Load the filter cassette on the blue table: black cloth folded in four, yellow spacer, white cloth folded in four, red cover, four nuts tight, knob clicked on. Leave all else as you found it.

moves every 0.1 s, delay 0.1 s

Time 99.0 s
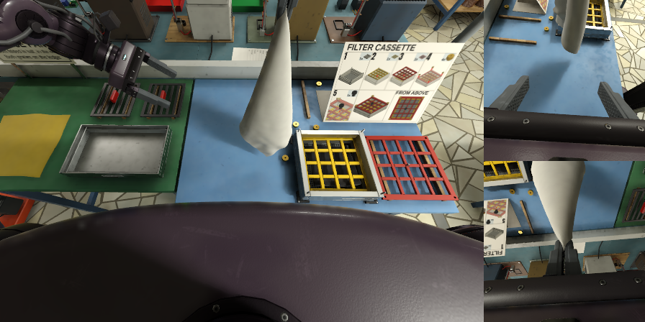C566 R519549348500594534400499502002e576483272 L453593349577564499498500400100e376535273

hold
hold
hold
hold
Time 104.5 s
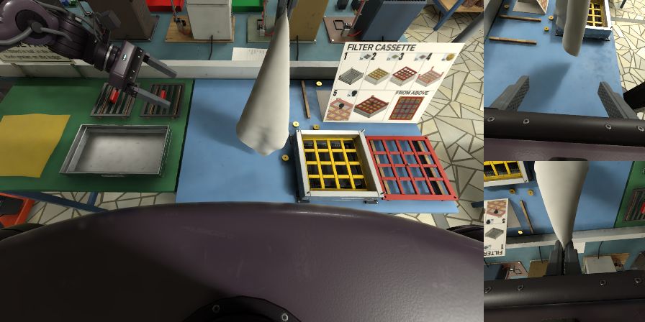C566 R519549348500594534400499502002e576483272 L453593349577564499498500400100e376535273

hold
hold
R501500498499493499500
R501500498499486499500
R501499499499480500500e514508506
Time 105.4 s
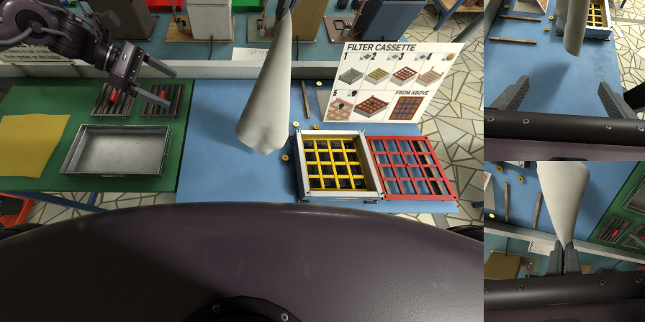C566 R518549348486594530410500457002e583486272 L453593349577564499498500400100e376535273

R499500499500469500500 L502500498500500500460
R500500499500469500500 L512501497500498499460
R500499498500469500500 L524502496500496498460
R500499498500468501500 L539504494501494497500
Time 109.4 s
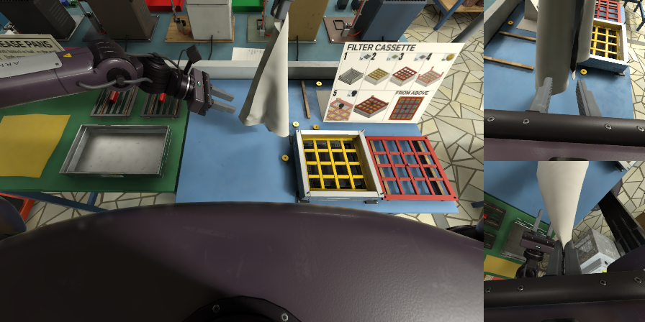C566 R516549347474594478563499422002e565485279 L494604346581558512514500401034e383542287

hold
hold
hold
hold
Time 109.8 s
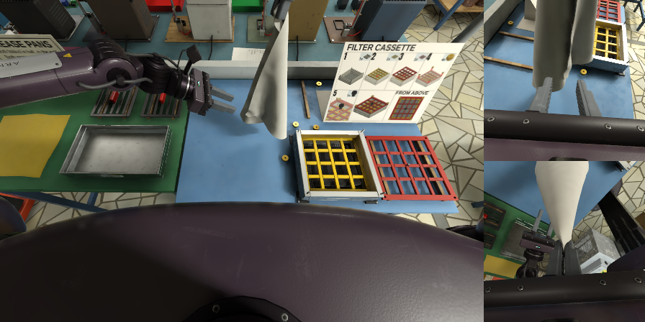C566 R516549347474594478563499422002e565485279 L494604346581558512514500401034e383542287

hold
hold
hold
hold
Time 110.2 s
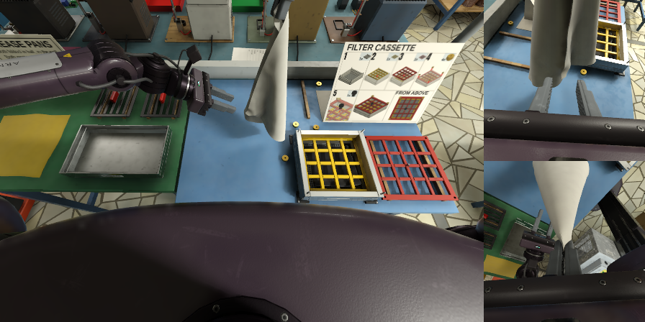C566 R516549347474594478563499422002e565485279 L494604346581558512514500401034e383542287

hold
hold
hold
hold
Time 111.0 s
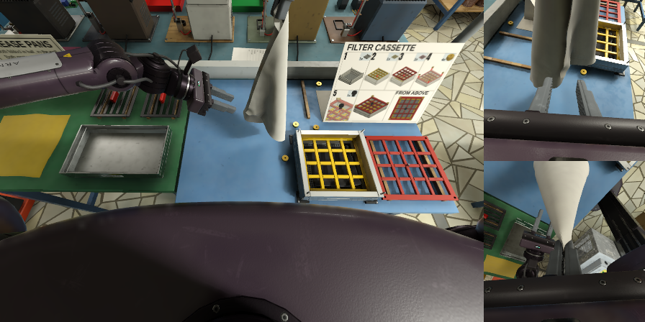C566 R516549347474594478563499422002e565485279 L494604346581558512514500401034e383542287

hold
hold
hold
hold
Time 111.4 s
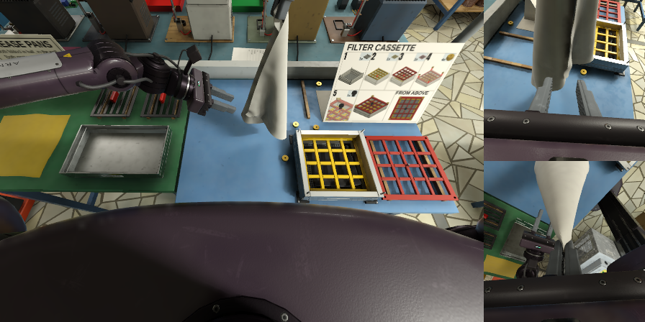C566 R516549347474594478563499422002e565485279 L494604346581558512514500401034e383542287

hold
hold
hold
L502500499500503500492
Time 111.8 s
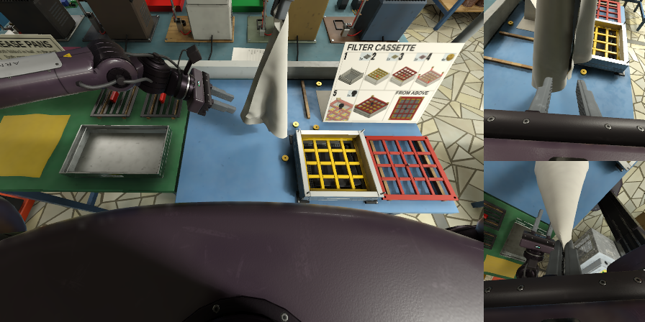C566 R516549347474594478563499422002e565485279 L494604346581558512514500401034e383542287

L503500499500507501500
L504501499500509502500
R502499499500499501500 L505500499500510502500
L505500499500510501500
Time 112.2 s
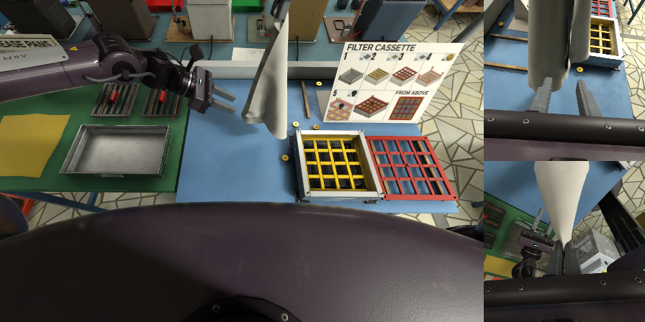C566 R516549348474594478563500422002e565485279 L495605346581559503504500400033e386541290

R501500498500500500500 L504500499500510501500
L503500498500510501500
L504500498500510500500
R501499498 L504500498500510500500
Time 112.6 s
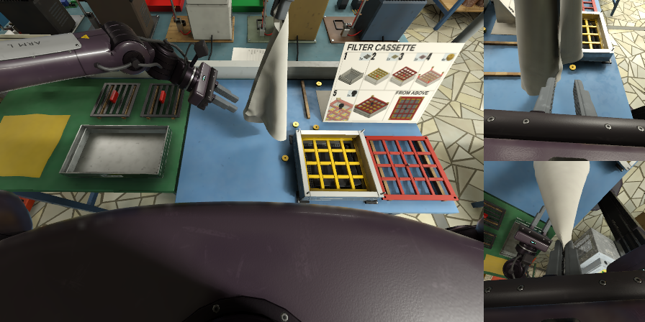C566 R516549347474594478563500422002e565485279 L496605346580560490488500401026e390540294

L504500499500510500500
L504500499500510499500
L504500498500510499500
L503500498500509499500
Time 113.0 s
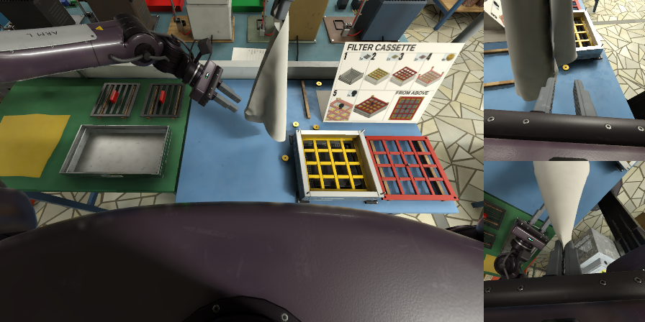C566 R516549347474594478563500422002e565485279 L497606346578559478473500404026e396539299

L503499499500507498500
L502499499499504499500
hold
hold
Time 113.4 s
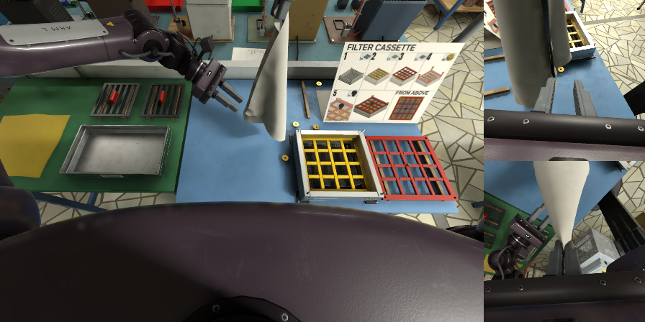C566 R516549347474594478563500422002e565485279 L498605346577557471464500407026e400538302

hold
hold
hold
hold
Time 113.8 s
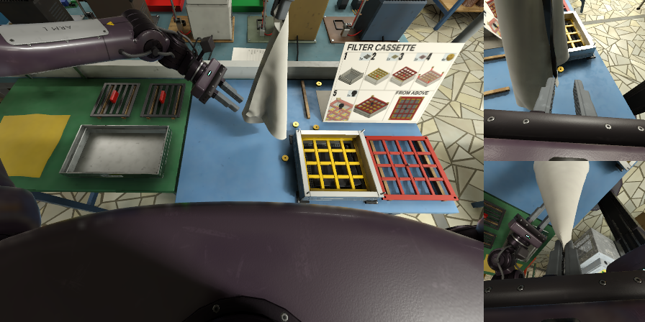C566 R516549347474594478563500422002e565485279 L498605346577557471465500407026e400538302

hold
hold
hold
hold
L508501495
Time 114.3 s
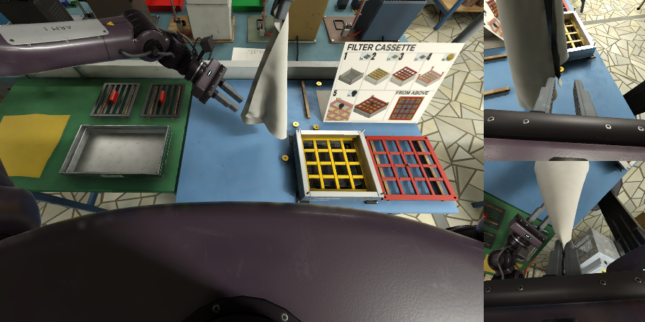C566 R516549347474594478563500422002e565485279 L498605346577557471465500406026e400538302

L515503492e507501505
L516506491
L515507493
L514509494
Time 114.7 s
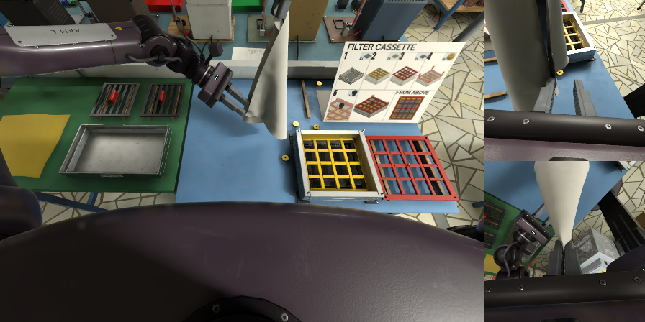C566 R516548347474594478563500422002e565485279 L504607343576558471465500407026e402538303

L513510494
L510512495
L507512496
L504508498
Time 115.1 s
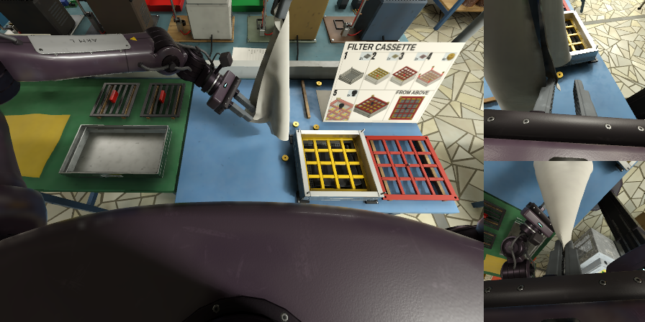C566 R516548347474594478563500422002e565485279 L508612341576557471464500407026e404541305

hold
hold
L500499498501501500474
hold
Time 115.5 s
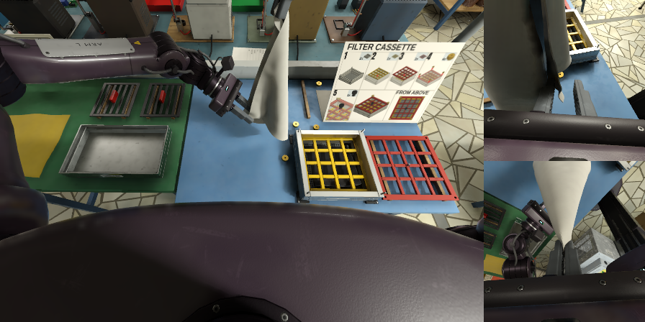C566 R516548347474594478563500422002e565485279 L509614341576557471464500407026e405542306

L500499499500500500500
hold
hold
hold
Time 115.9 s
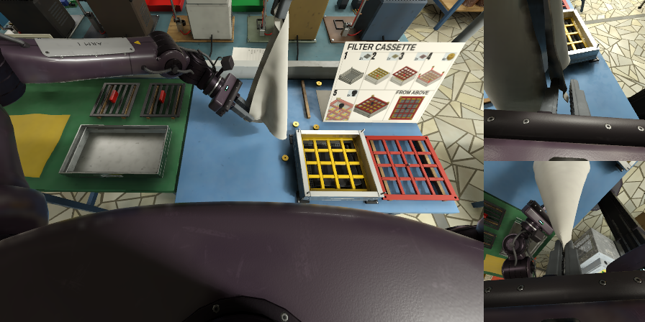C566 R516548347474594478563500422002e565485279 L509614341576557471464500407008e405542306

hold
hold
hold
hold
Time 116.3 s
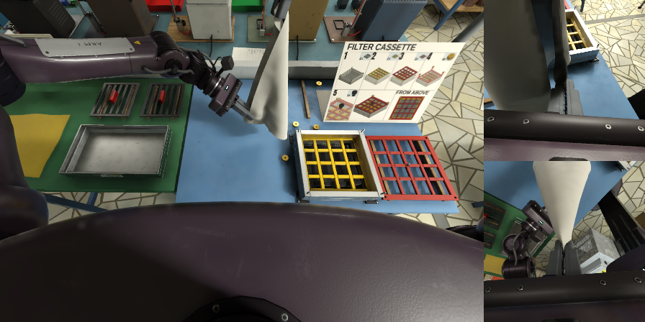C566 R516548347474594478563500422002e565485279 L509614341576557471464500407002e405542306

hold
hold
hold
hold
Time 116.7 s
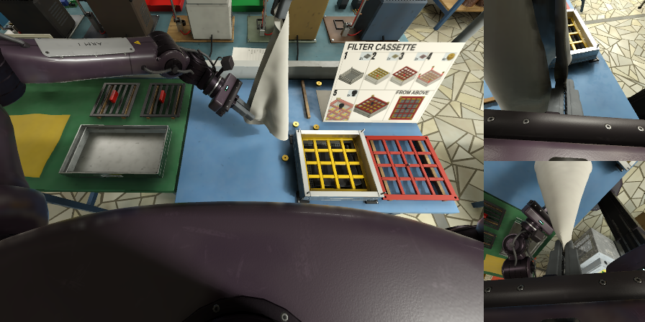C566 R516548347474594478563500422002e565485279 L509614341576557471464500407002e405542306

hold
hold
hold
hold
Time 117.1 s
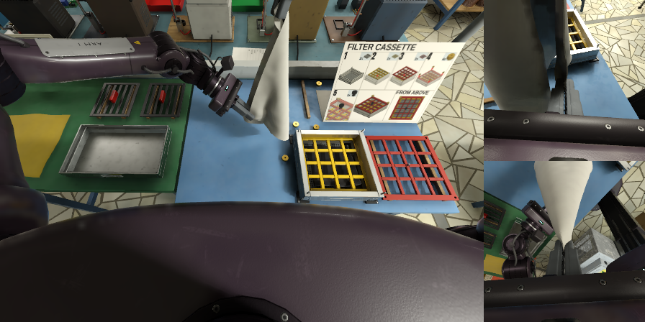C566 R516548347474594478563500422002e565485279 L509614341576557471464500407002e405542306

hold
hold
hold
hold
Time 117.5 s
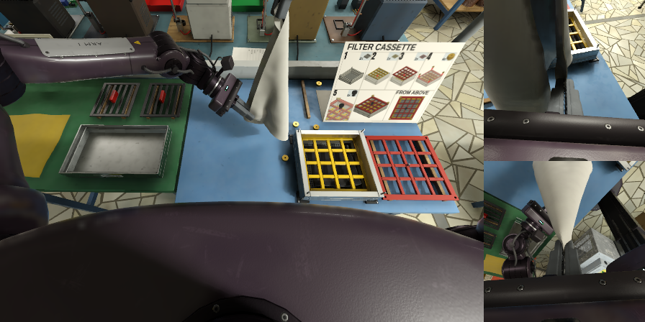C566 R516548347474594478563500422002e565485279 L509614341576557471464500407002e405542306

hold
hold
hold
hold
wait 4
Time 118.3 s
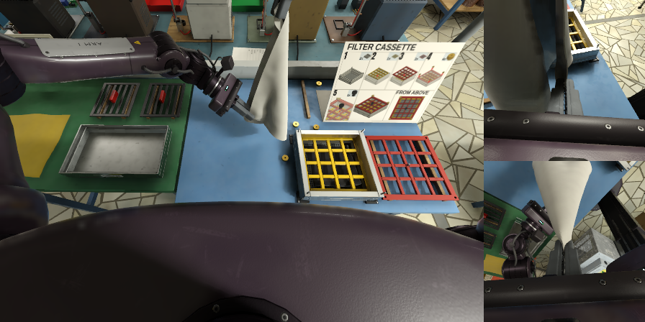C566 R516548347474594478563500422002e565485279 L509614341576557471464500407002e405542306

hold
hold
hold
hold
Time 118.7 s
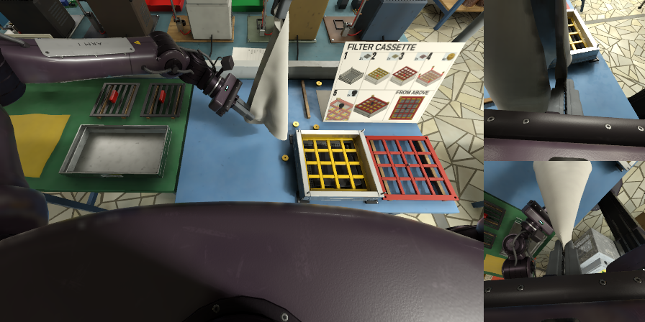C566 R516548347474594478563500422002e565485279 L509614341576557471464500407002e405542306

hold
hold
hold
hold
R501500500500507498500 L496495501501499502500
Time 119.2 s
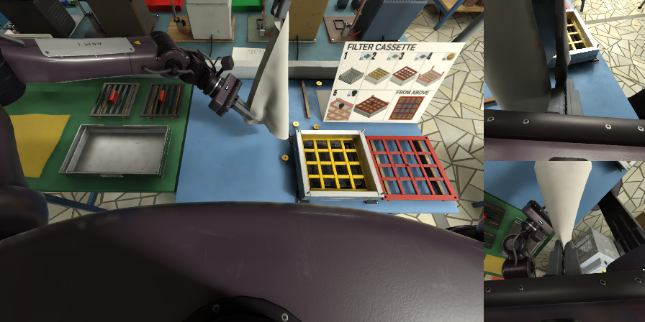C566 R516548347474594478563500422002e565485279 L509614341576557471464500407002e405542306

R502501503500515496500 L491490504503498504500
R503501505501523494500 L485484508505497506500
R504502507501529493500 L480481511505496508500
R504503509501536493500 L476476513506494511500
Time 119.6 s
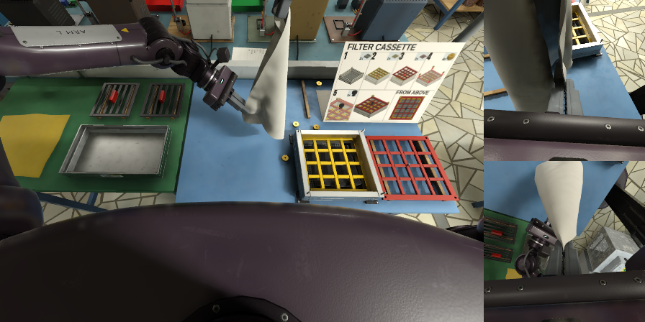C566 R517549349475596485540496408002e565485279 L504609344573564477467503405002e403538304

R505504511501543494500 L473473516508494512500
R505503512502546496500 L472471517509494512500e497469488
R505503512502546497500 L471471517509493512500e498469487
R506503512502546499500 L471471517509493512500
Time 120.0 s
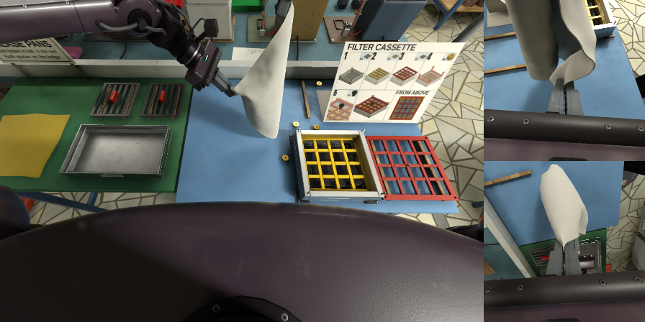C566 R519551355479598502476497403002e570487281 L492597352563577492476509403002e400526299

R505504512503546501500 L471471517509493511500
R505505513503546503500 L472473518509493511500
R506506514502546505500 L474476519508493511500
R507508516501546506500 L477480520506493510500
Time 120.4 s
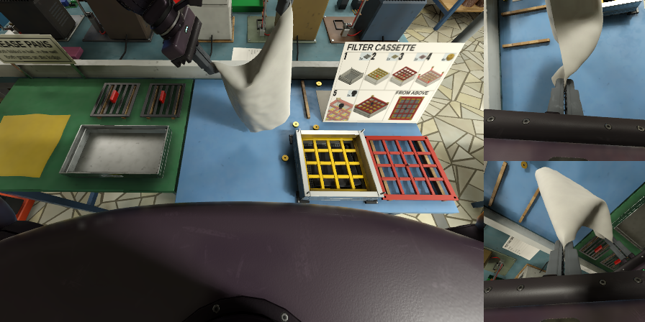C566 R521553361484597519420498441002e576491285 L479586361549587509484519403002e398515293

R507510518500546507500 L479484521506493510500
R507512520499545508500e496512514 L482489522505494510500
R507514521499545509500e492509512 L484491522504495510500
R508515521499545510500e491511514 L485493523503494510500
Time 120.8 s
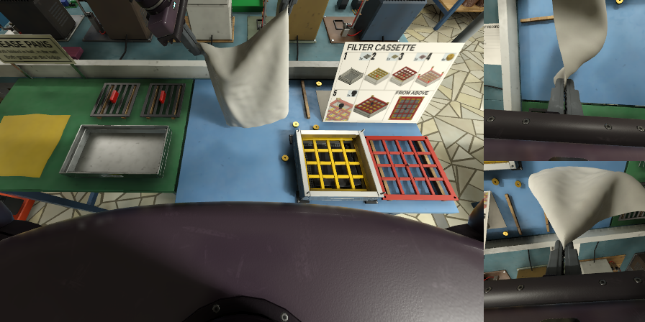C566 R524558370489596527401487506002e577497290 L470579371534592520489525404002e403509292

R508516521499544510500e491515517 L485493523503494510500
R509516521499544511500e490517518 L485494522504494510500e522498512
R508516521499544511500e487514515 L485494522504494510500e521501513
R508515521500543511500e485512514 L485494521504495509500e522502513
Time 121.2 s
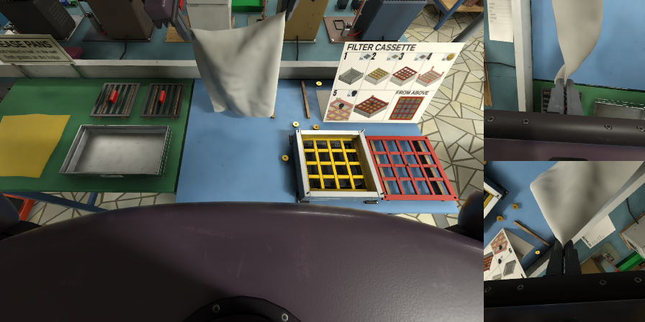C566 R527565380494595531429474566002e574502295 L463577381518595527494528404002e412505295

R507514520501541510500e486514514 L486493521504495508500e521503513
R506512517501536509500 L488495517503495507500e520504512
R505510513501530508500 L490495514503496506500
R505507509501522506500 L492496510503497505500
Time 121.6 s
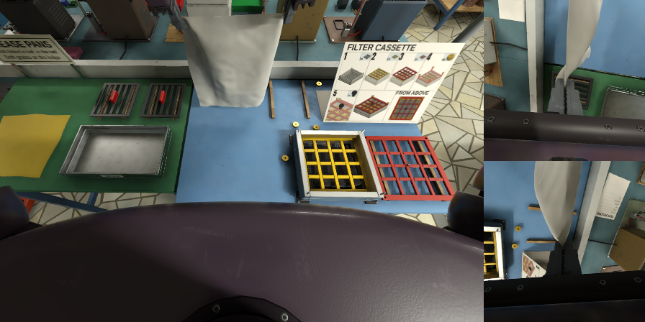C566 R530572389499594533481467593002e570507300 L457575390505595532497532405002e420506299

R504504505501515504500 L495497506502498504500
R502502501501508503500 L497498502
R501501499
R501499498500501500500
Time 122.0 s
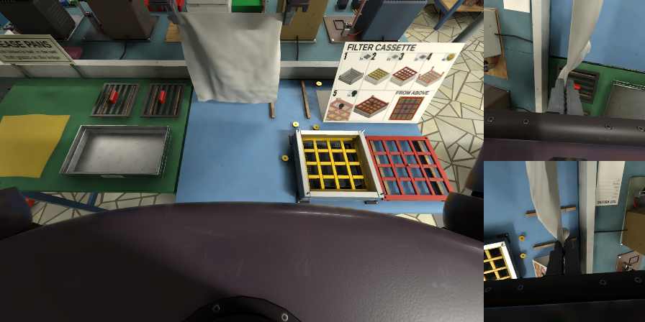C566 R531574392500594535501465594002e568510303 L455574393500594534498534406002e423506300

hold
hold
hold
hold
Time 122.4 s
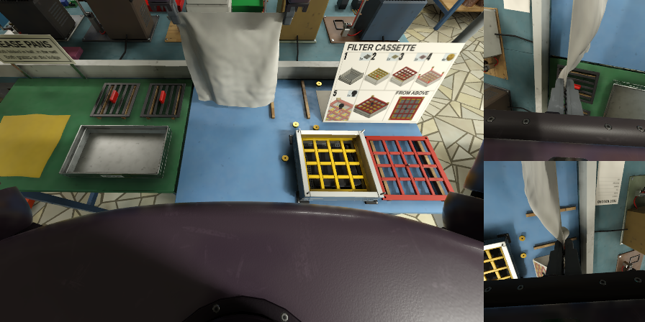C566 R531574392501594534502466594002e568510303 L456574393501594534498534406002e423506300

hold
hold
hold
hold
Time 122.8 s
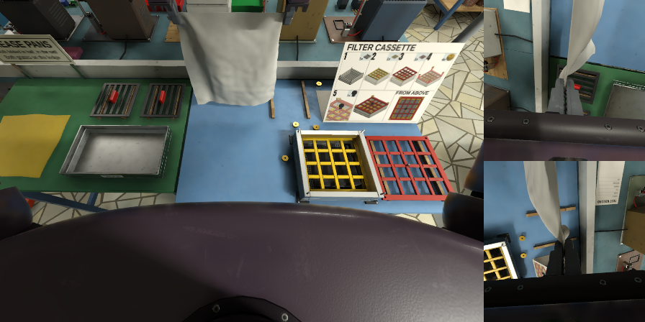C566 R531574392501594534501466594002e568510303 L456574393501594534498534406002e423506300

hold
L500499498
hold
hold
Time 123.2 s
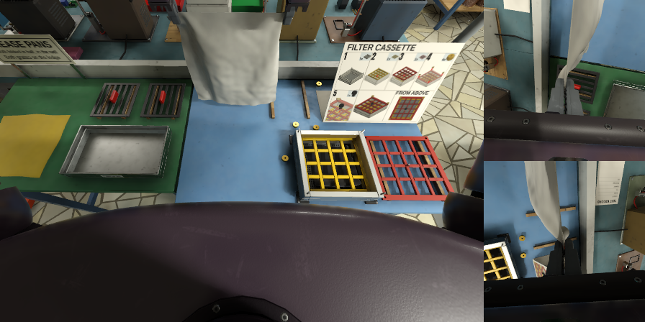C566 R531574392501594534501466594002e568510303 L456574393501594534498534406002e423506300

hold
hold
hold
hold
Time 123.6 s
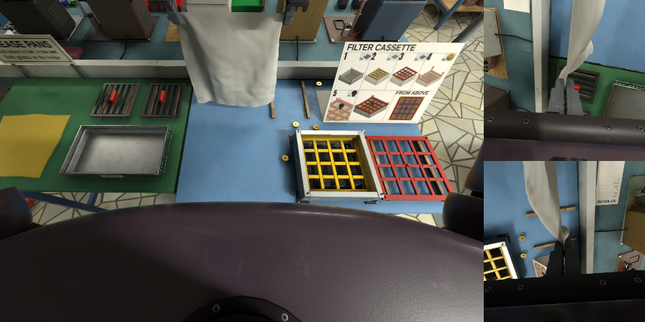C566 R531574392501594534501466594002e568510303 L456574393501594534498534406002e423506300

hold
hold
hold
hold
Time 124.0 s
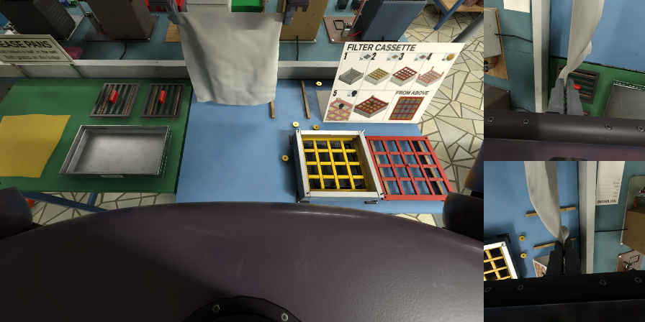C566 R531574392501594534501466594002e568510303 L456574393501594534498534406002e423506300

hold
hold
hold
hold
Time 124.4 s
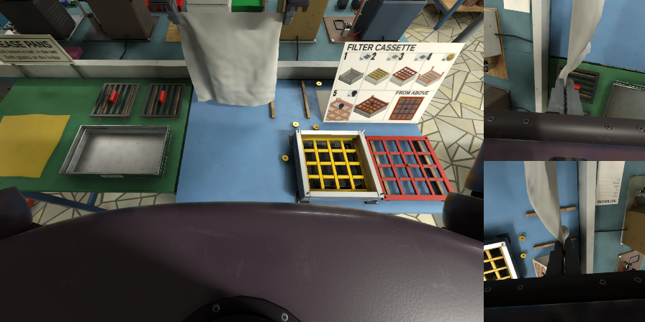C566 R531574392501594534501466594002e568510303 L456574393501594534498534406002e423506300

hold
hold
hold
R501501498 L500501498
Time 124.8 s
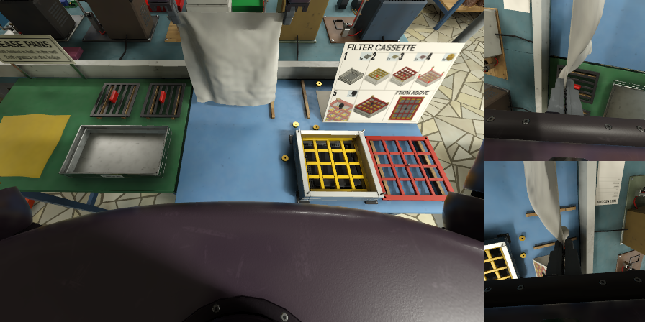C566 R531574392501594534501466594002e568510303 L456574393501594534498534406002e423506300

R501509496 L500508496
R501518493 L500518493
R501527490 L500528490e487516505
R500533486 L500533486e483519505
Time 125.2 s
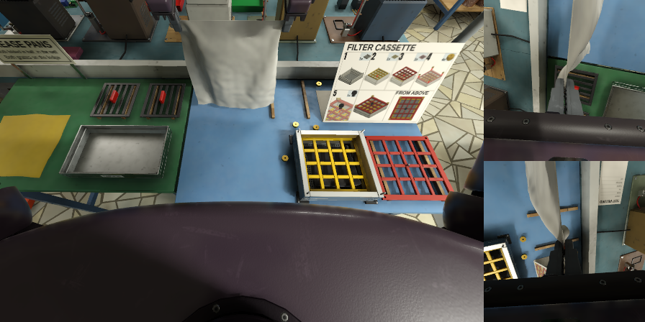C566 R531579390501594534501466594002e570512303 L456579392500594534498534406002e421507300

R500531477 L499531477
R501525467 L499524467
R501520459e523504493 L500519459
R500518457499500500500e519503493 L500518457
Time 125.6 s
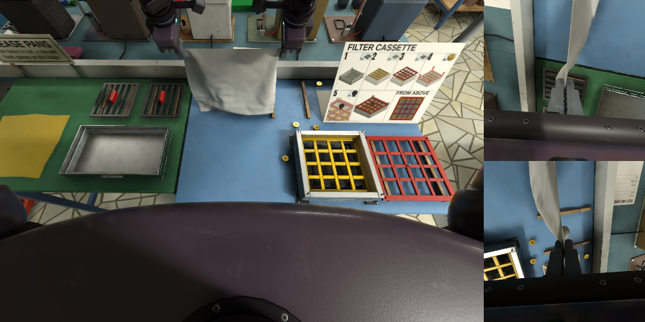C566 R531592379501594535502465594002e580516302 L455592380500594534498534406002e411512298

R500522460498500500500e516507496 L500522460498499500500
R501528464497500500500e512510499 L500528465497499500500
R501531467497500500500 L500531468497500500500
R500531468497500500500 L500531468497500500500
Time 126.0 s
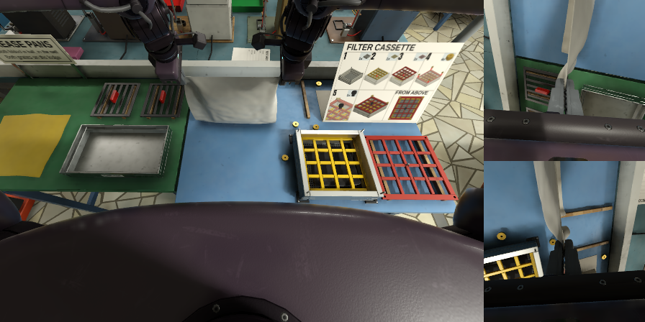C566 R531603364501595532501468595002e588518300 L455603365500595532498532405002e402515296

R500531466497500500500 L499531466497500500500
R500530465497500500500 L499530465497500500500
R501530465497500500500 L500530465497500500500e490518501
R501530466497500500500 L500530466497500500500e491520502
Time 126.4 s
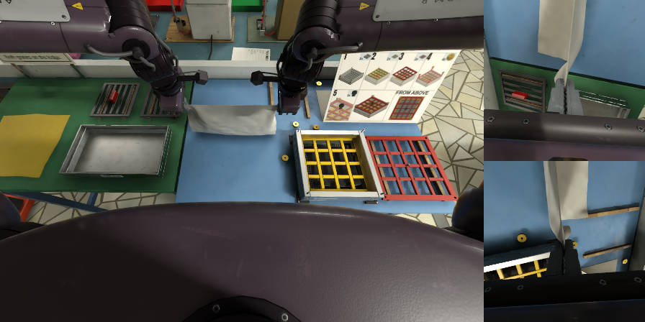C566 R530617349501596528501472596002e592524300 L455617350500596528498528404002e397521294

R501531467497500500500 L500531466497500500500e492518501
R500531467497500500500 L500531467498500500500
R501531466497501500500e500514504 L500530467498500500500e493523501
R500530466498501501500e499514504 L499530466497500500500e494524501
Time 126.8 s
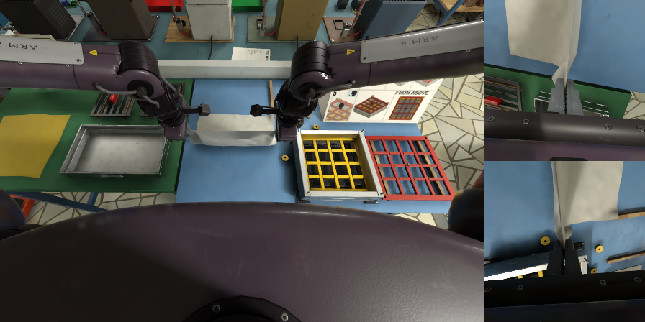C566 R530631335501597524501476597002e594530301 L455631336500597524498524403002e393529295

R500530467498500501500 L499530466497500500500
R500530466497500500500 L500530466497500500500
R501530466497500500500 L500531466497500500500e496527501
R501531467497500500500 L500531467498500500500
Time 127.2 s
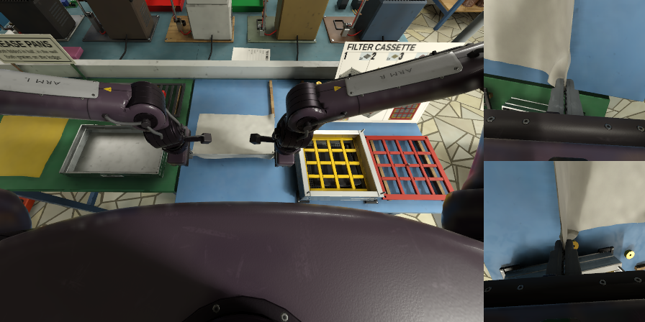C566 R530644320500598521502479598002e593537303 L454644322500598520498520402002e391538295

R500531467497500500500 L500531467498500500500
R500530466497500500500 L500530467497500500500e496527498
R500527469498500500500 L500527469e496526496
R500524472498500500500e501528498 L499524472498499500500e498522497
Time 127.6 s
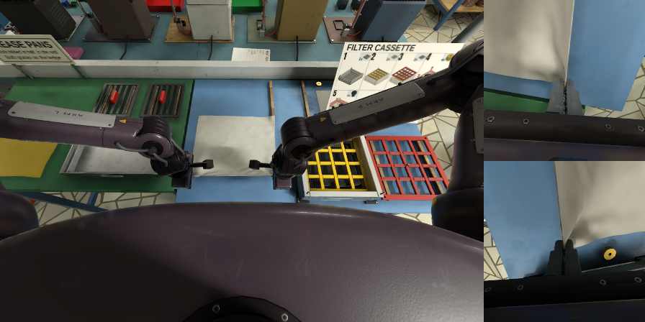C566 R530658306501599516502483599002e591547306 L454658308500599516498516401002e390550295

R500519478498500500500e504525496 L500518479498500500500e498519496
R502513485498500500538e502515497 L500513485498500500538e496517493
R501506493e499504500 L500506492
R500500497 L500500497
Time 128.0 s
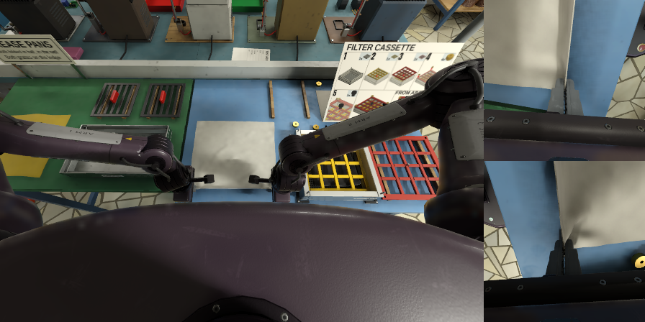C566 R530665298501599514501486599002e591556305 L454666300500599514498514401002e388559293

L500497499
R501496498 L500495498
R502487493497500500500 L499488492496500500500
R503478489493500501504 L498479489493500500507
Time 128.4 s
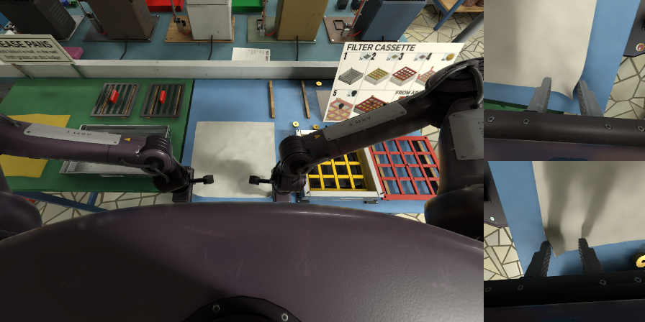C566 R530664297501599513502487599040e591556305 L454664299500599513498513401040e388559292

R504472502491500500500 L498472502491500500500
R503471521491500500500 L499470522491500500500
R500477543494500500500 L501477543
R498485557e494484504 L503485557e515486518
